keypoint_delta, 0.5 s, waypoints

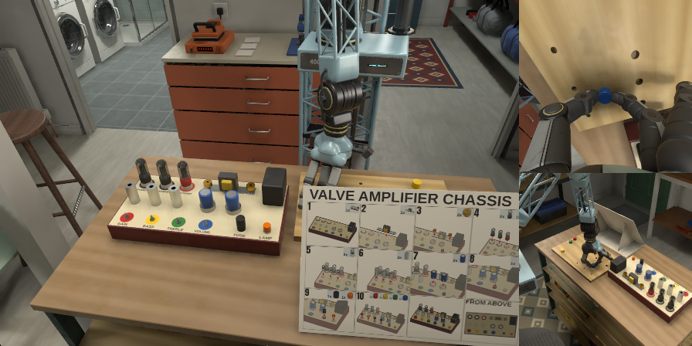R 166 663 790, -3 100 -3, -49 -4 -87, 18, tips 0 -23 175, 30 119 162, 0 18 177, -30 118 162. Base. Camera 708, -3 61 79, 100 5 0

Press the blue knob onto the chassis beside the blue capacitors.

R501463500492499487506500513t500529485i500485510m500456474r500485510 B500500500
